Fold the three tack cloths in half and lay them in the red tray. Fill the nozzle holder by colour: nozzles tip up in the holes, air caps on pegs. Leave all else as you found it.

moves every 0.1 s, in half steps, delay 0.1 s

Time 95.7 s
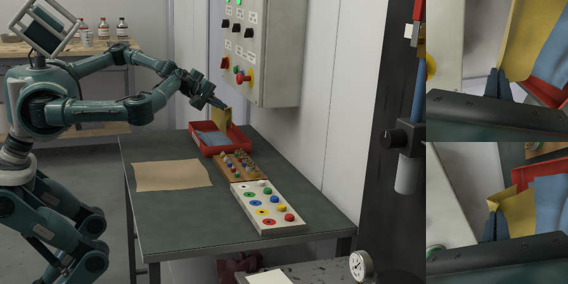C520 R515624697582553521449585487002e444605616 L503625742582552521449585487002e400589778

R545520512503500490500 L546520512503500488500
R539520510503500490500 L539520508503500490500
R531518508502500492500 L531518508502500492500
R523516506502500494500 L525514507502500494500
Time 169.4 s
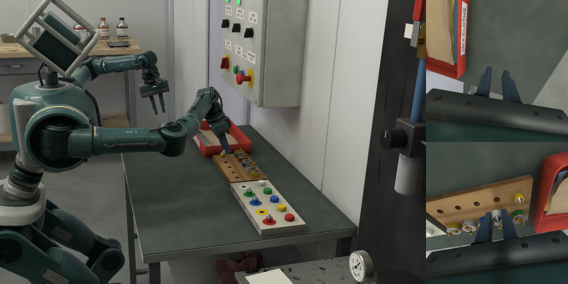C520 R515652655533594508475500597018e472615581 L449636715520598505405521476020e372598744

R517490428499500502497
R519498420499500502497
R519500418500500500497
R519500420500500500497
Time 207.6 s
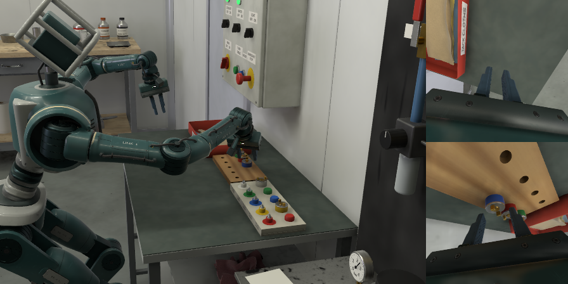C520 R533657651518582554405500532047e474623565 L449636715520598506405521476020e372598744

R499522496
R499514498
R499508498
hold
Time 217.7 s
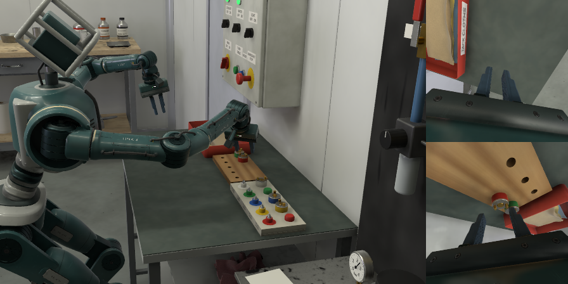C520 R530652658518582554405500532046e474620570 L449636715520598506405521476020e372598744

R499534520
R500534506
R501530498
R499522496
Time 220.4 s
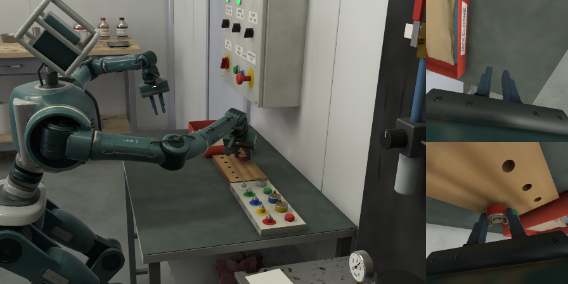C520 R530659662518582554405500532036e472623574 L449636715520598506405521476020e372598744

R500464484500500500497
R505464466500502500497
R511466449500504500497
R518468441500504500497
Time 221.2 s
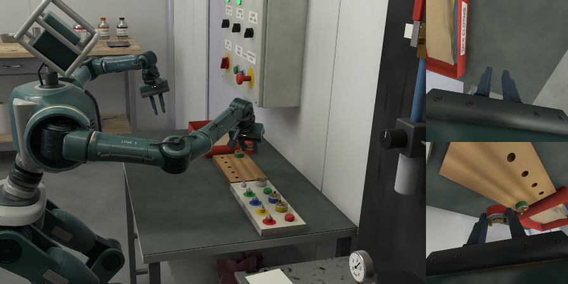C520 R535646641521582553407501537036e475619559 L449637715520598505405521476020e372598744

R521488412499506502500
R521492412499506502500
R521494412500506500500
R521496410500506500500
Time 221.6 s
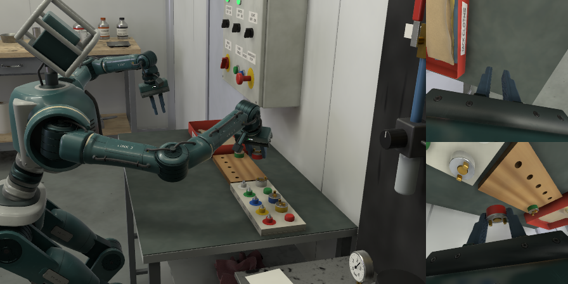C520 R540643622523582552409500541036e474619546 L449636715520598505405521476020e372598744

R521500410500506500500
R519502412500506500500e487496447
R519506412500506500500
R519506410500506500500
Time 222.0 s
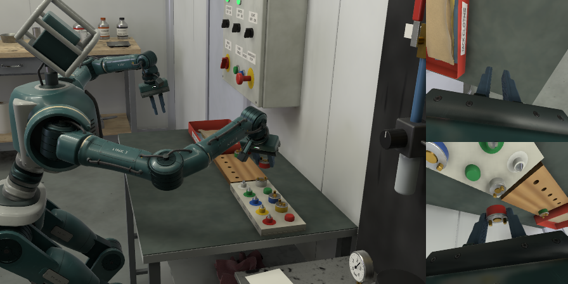C520 R544643603526582551411500545036e472620534 L449636715520598505405521476020e372598744

R519510410499506502500
R521510410500506500500
R521512412500506500500
R521514412500506500500
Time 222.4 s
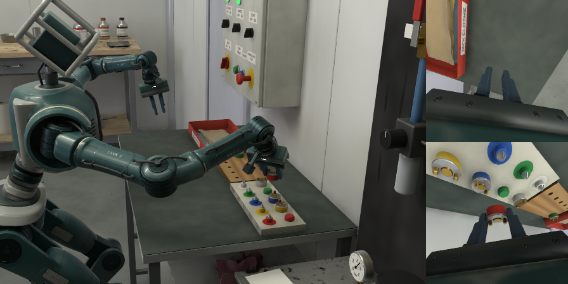C520 R548645584528582550413500548036e468620525 L449636715520598505405521476020e372598744

R521514412498506499500
R521516412498506499500
R519516418500506500500
R517514428500506500500e495492486
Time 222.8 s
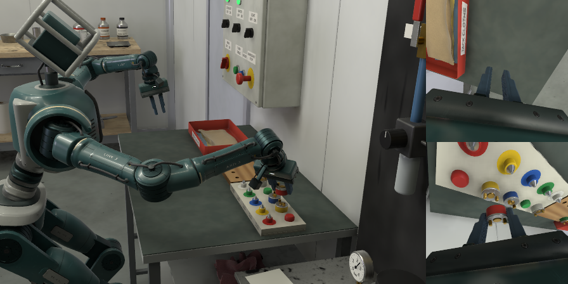C520 R553648565530582549415500552036e466621520 L449636715520598505405521476020e372598744

R516512438500506500497
R514512448500504500497
R508520463500502500497
R504524478498502499497
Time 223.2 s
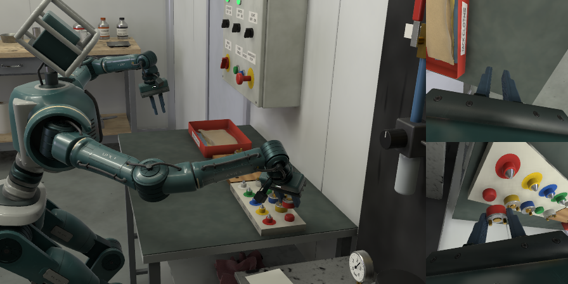C520 R556651553531582548416500555036e465620518 L449636715520598506405521476020e372598744

R501522490498502499497
R501518498500500500497
R500510500500500500497
R500504500500500500497
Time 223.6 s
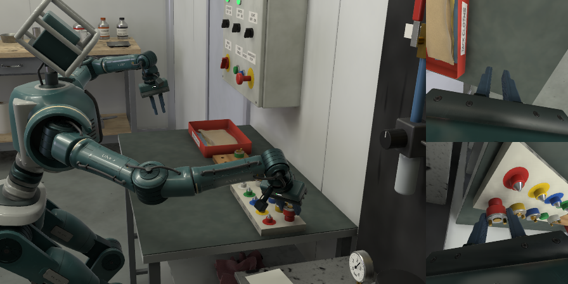C520 R556656551532582548417500555036e464621518 L449636715520598505405521476020e372598744

R500500500500500500497
R500500500500500500497
R499500502500500500497
R499500502500500500497
R500504500500500500497
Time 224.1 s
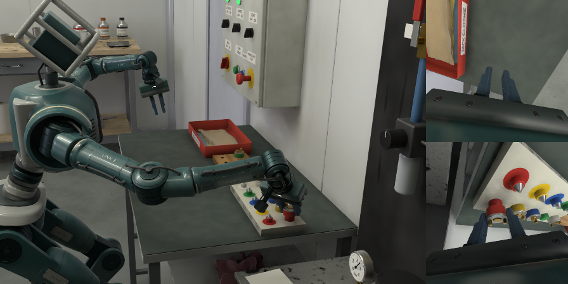C520 R556656551532582548417500555036e464622518 L449636715520598505405521476020e372598744

R500506500500500500497
R499508502500500500497
R499510502500500500497
R500510500500500500497
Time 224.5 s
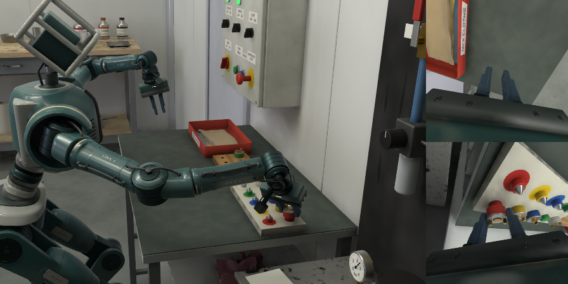C520 R556657551532582548417500555036e464622518 L449636715520598505405521476020e372598744

R500510500500500500497
R500510500
R500508500500500500497
R500506500500500500497
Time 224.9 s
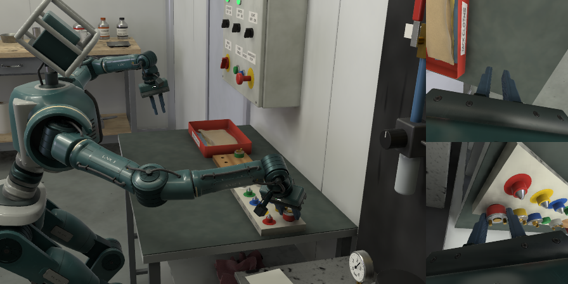C520 R556659551532582548417500555036e464623518 L449636715520598505405521476020e372598744

R500502500500500500497
R500500500500500500497
R500500500500500500497
R500500500500500500497
R500500500500500500510
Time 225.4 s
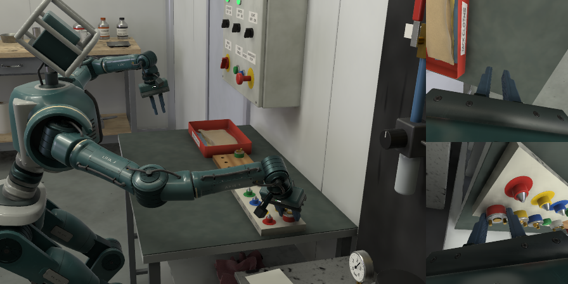C520 R556660551532582548417500555036e464623518 L449636715520598505405521476020e372598744

hold
hold
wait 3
R499494498
R499486498
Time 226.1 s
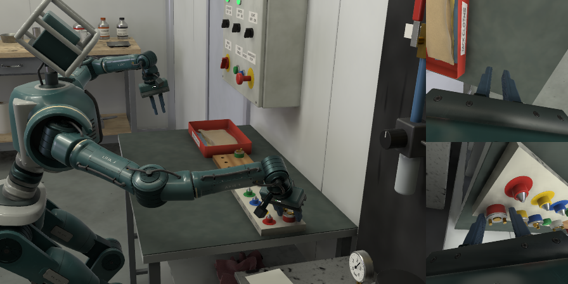C520 R556660551532582548417500555046e464623518 L449636715520598505405521476020e372598744

R499478498
R499474498
R500470506
R502470517
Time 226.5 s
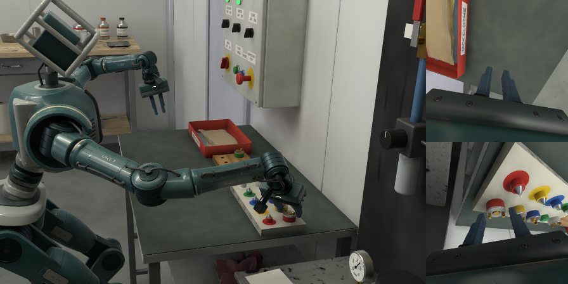C520 R556656551532582548417500555046e464622517 L449636715520598505405521476020e372598744

R497478536
R487486550
R482490561
R482490568e498498499
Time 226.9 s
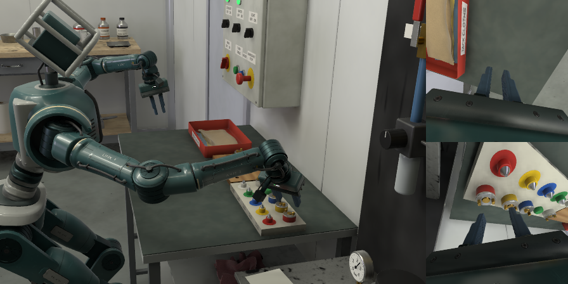C520 R555651558532582548417500555046e465621518 L449636715520598506405521476020e372598744

R482490578
R480488584
R480490586
R480490586
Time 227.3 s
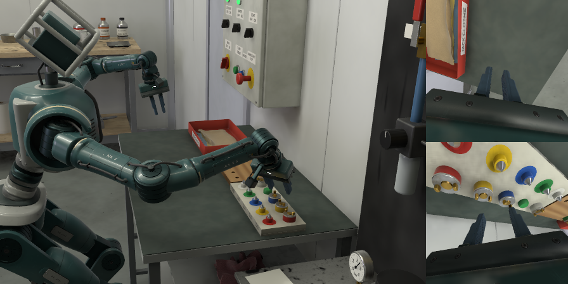C520 R551649574532582548417500555046e465621519 L449636715520598506405521476020e372598744

R480490586
R480492586
R480496586
R480496586
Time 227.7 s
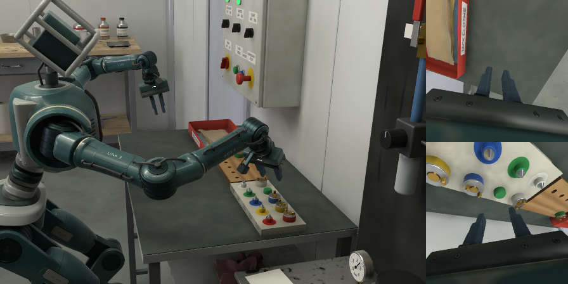C520 R546647592532582547417500556046e468622526 L449636715520598506405521476020e372598744

R482496586e516494541
R482498586e516490543
R480500586
R480500586
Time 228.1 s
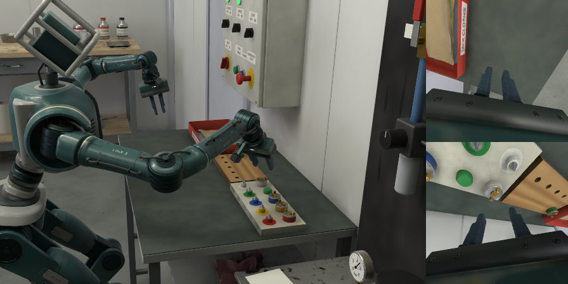C520 R542646611532582547417500555046e472621535 L449636715520598506405521476020e372598744

R480502586
R482502586
R480504586
R480506586
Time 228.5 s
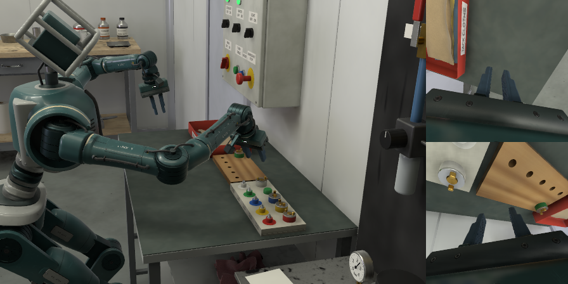C520 R538647629531582548417500555046e474621547 L449636715520598506405521476020e372598744

R480508586
R480508586
R480510586501500498500
R478512583e494492564
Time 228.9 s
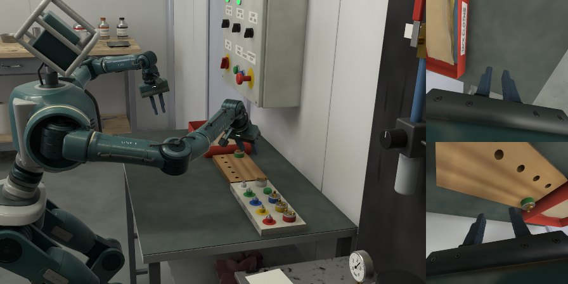C520 R533648647531582548417500555046e475620561 L449636715520598506405521476020e372598744

R480512577
R481512572
R483514564
R486516554
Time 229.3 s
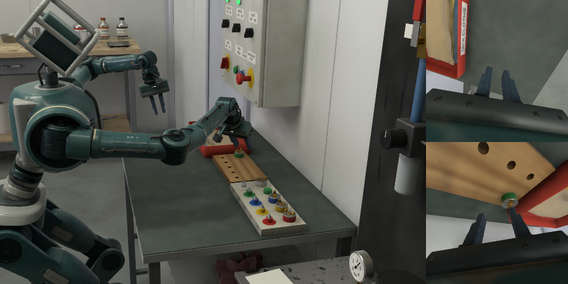C520 R529651664532582548417500555046e473619575 L449636715520598506405521476020e372598744

R492524537
R499532520
R502534507
R500530500
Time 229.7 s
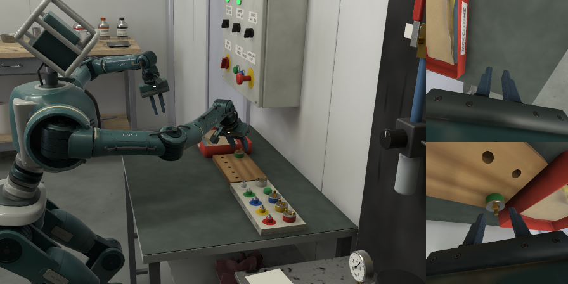C520 R527656673532582548417500555046e470620584 L449636715520598506405521476020e372598744

R499524498
R499516498
R499508498
hold
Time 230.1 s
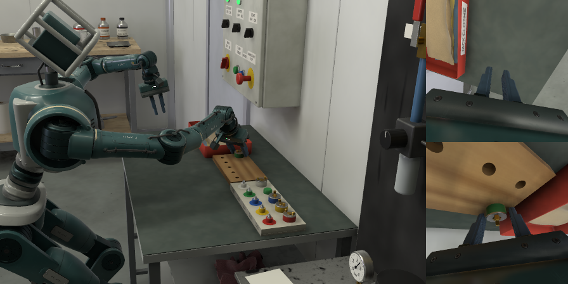C520 R527661673532582548417500555046e470623583 L449636715520598506405521476020e372598744

hold
hold
R500500500500500500497
R500500500500500500497
R500500500500500500497
R500500500500500500497
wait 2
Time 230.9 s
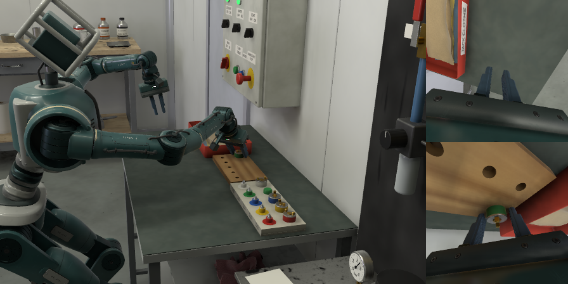C520 R527662673532582548417500555046e470623583 L449636715520598505405521476020e372598744

R500500500500500500497
hold
R500500500500500500497
hold
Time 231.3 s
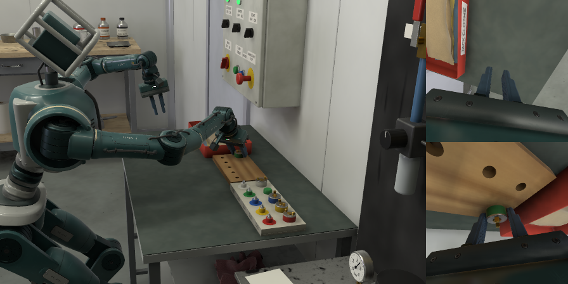C520 R527662673532582548417500555037e470623583 L449636715520598505405521476020e372598744

R500500500500500500497
hold
R500500500500500500497
R500500500500500500497
R500500500500500500497
R500500500500500500497
R500500500500500500497
R500500500500500500497
R500500500500500500497
R501496502500500500497
R501488502500500500497
R500480500500500500497
R499472498500500500497
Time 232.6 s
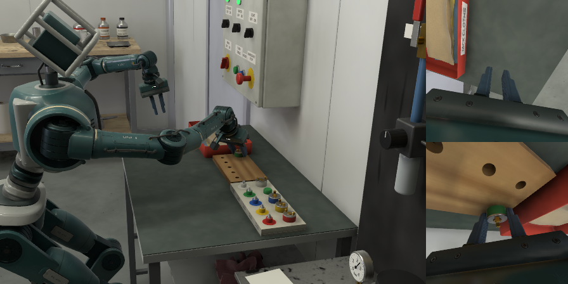C520 R527661673532582548417500555036e470623583 L449636715520598505405521476020e372598744

R498468485500500500497
R497470470500498500497
R503474455500496500497e517490451
R508480444500494500500
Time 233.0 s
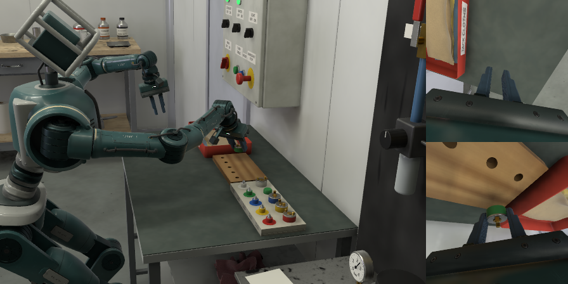C520 R527655670532582548416500555036e471621579 L449636715520598505405521476020e372598744

R515484434500494500500
R520490423499492502500
R524492417499492502500
R524494417500492500500
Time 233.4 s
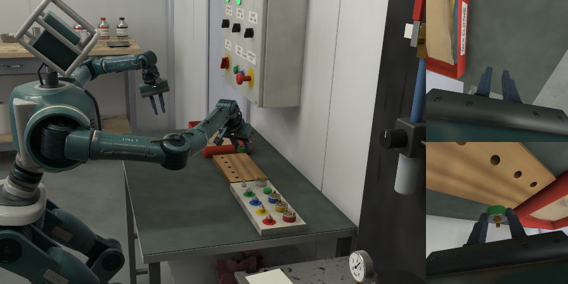C520 R530651656529582549414500551036e474621566 L449636715520598505405521476020e372598744

R524494417500490500500
R522492417499490502500
R520492416499492502500
R519494418500492500500
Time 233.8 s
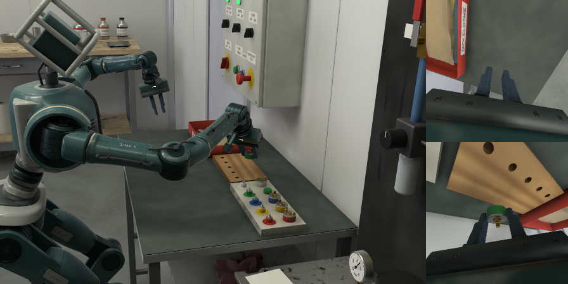C520 R534650640526582551411500546036e475622553 L449636715520598505405521476020e372598744

R520496416500492500500e494496445
R520496416500490500500
R520498416500490500500
R520504416500492500500
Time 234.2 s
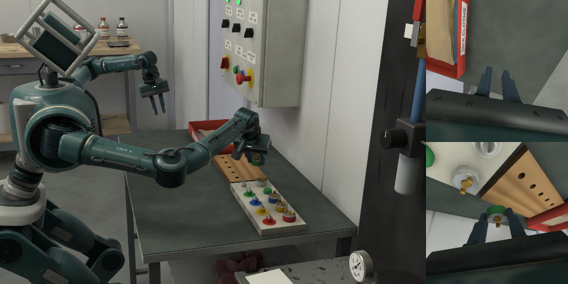C520 R539648620523582553408500539036e473622541 L449637715520598505405521476020e372598744

R519508418500492500500
R517510426500492500500
R516512438499494502500
R516512446499494502500
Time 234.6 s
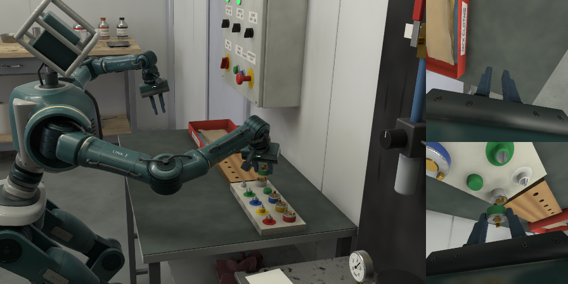C520 R543649603519582554406500533036e471623533 L449636715520598505405521476020e372598744

R511516457498496499500
R503522472
R499524487
R499520496500500500500
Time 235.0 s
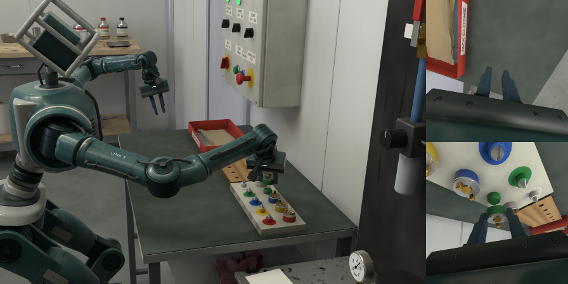C520 R545653594517582554405500530036e470624530 L449636715520598505405521476020e372598744

R500514500
hold
R499500502500500500497
R500500500500500500497
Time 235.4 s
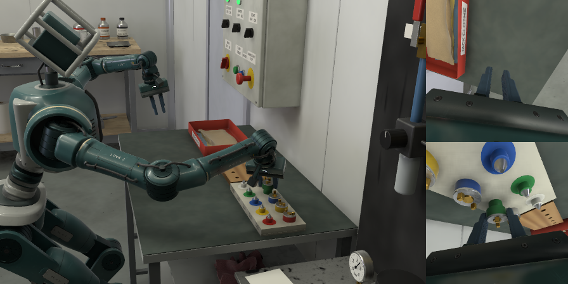C520 R545656593517582554405500530036e469625530 L449636715520598505405521476020e372598744

R500500500500500500497
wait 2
R500502500500500500497
R500504500500500500497
R500506500
R500508500500500500497
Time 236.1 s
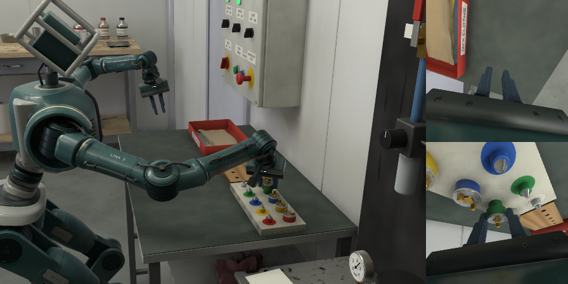C520 R545657593517582554405500530036e469625530 L449636715520598505405521476020e372598744

R500510500500500500497
R500510500500500500497
R500510500500500500497
R498510499
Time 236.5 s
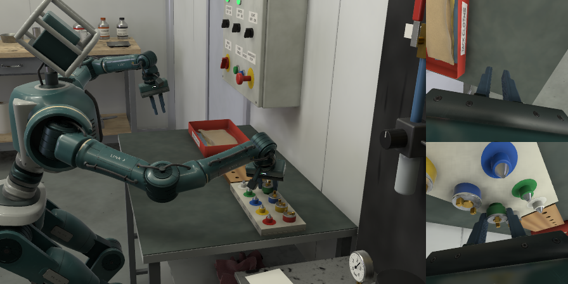C520 R545658593517582554405500530036e469626530 L449636715520598505405521476020e372598744

R498508499500500500497
R500504500500500500497
hold
hold
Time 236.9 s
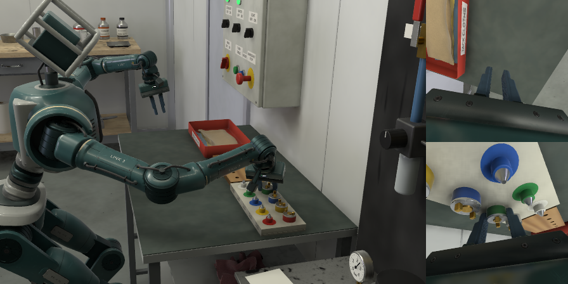C520 R545660593517582554405500530036e469627530 L449636715520598505405521476020e372598744

hold
R500500500500500500510
hold
hold
hold
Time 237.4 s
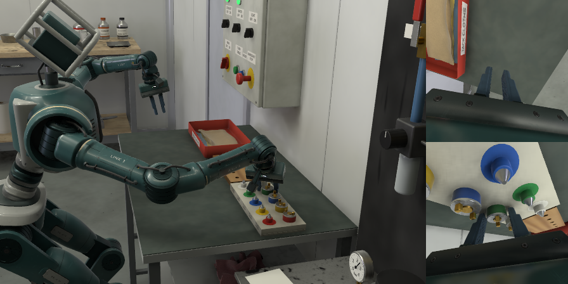C520 R545660593517582554405500530046e469627530 L449636715520598505405521476020e372598744

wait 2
R500490500e502490499
R501480502e502484499
R501468502
R499460502
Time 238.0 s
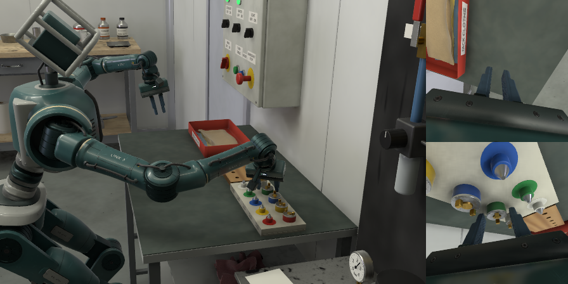C520 R545658594517582554405500530046e469625530 L449636715520598506405521476020e372598744

R496450493500502500500
R490448483500506500500
R491466485
R495488495
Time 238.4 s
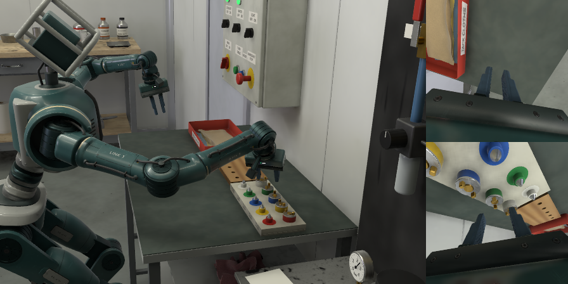C520 R544648592519582554405500532046e469622528 L449637715520598505405521476020e372598744

R500502500499500502500
R500502500
hold
R498498499498502499540 L500500500500500500540
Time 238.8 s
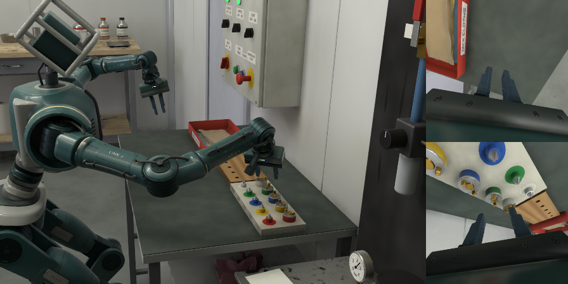C520 R544647591518582554406500533046e469621527 L449636715520598505405521476020e372598744

R493490494498506499540 L500500500500500500540
R487480488496512501540 L500500500500500500540
R476472481495520503540 L500500500500500500540
R466468479493528504540 L500500500500500500540
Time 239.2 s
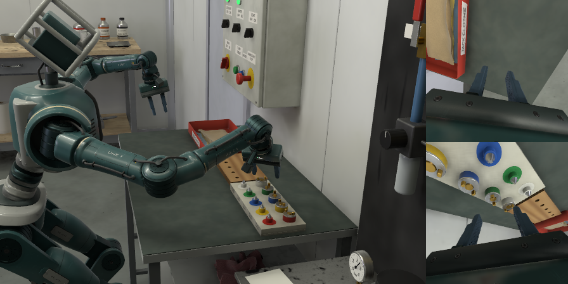C520 R542645590521583551407500537066e468620525 L449636715520598505405521476040e372598744

R460468477493530504535 L500500500500500500540
R458470479493530504500 L500500500500500500540
R459474477492530506500 L500500500500500500540
R457476476492530508500 L500500500500500500534
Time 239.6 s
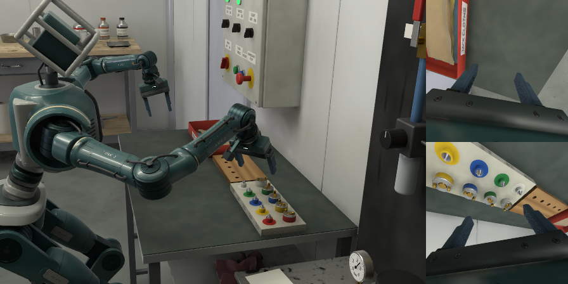C520 R534638585528586542417500556102e465618517 L449637715520598505405521476076e372598744

R455478476494530509500e484482473
R455480476494530507500e486480476
R453482475494528507500
R450486477494528509500
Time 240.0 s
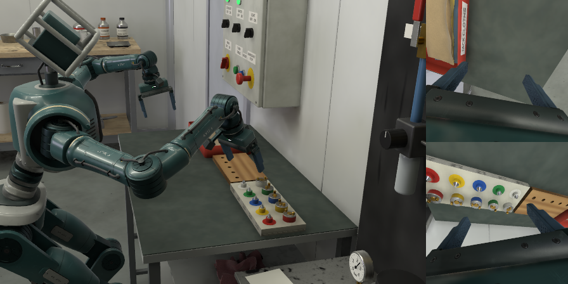C520 R524633580532590530432500573110e462614512 L449636715520598505405521476110e372598744

R446490476494530509500
R446492476494530509500
R444496475494530509500
R446500478495528511500
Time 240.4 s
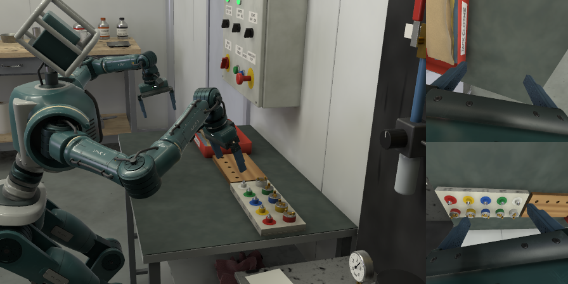C520 R513631575533593519450500586110e459612507 L449637715520598505405521476110e372598744

R455502482496522509500
R468502488497516505500
R481502493499510504500
hold
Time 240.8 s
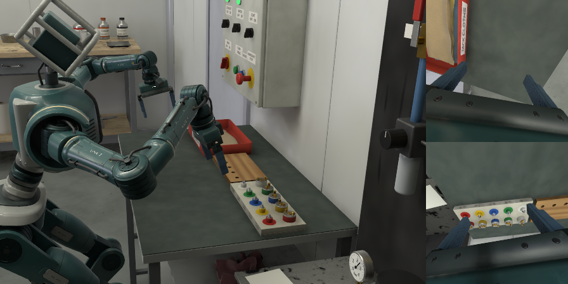C520 R504631571530595511465500594110e456611505 L449637715520598505405521476110e372598744

hold
hold
hold
hold
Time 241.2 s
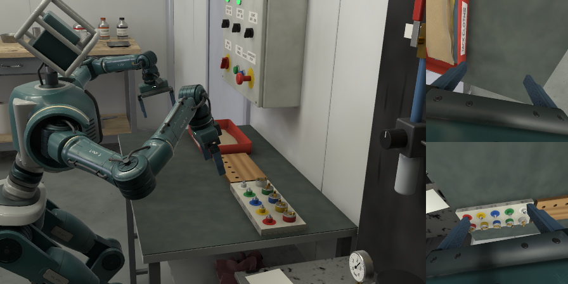C520 R503631571529595510467500594110e456611504 L449637715520598505405521476110e372598744

hold
hold
hold
hold
